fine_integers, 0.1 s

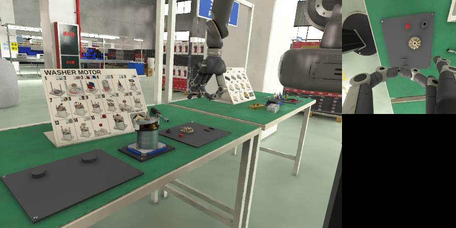R 407 -276 162, 0 -1 -100, 88 -48 1, 3, tips 0 -15 158, 30 96 176, 0 11 160, -30 94 176. Base. Camera 184 688 328, 37 -90 -24, -92 -39 5
40676,-27586,16165,26957,15964,9,270,0,-1462,15788,3034,9571,17573,0,1138,15970,-3035,9423,17588,0,0,0

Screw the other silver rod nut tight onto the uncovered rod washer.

42532,-23889,18329,25727,18079,-20,0,0,-871,15398,3034,9523,17590,0,280,15494,-3034,9432,17580,2,0,4
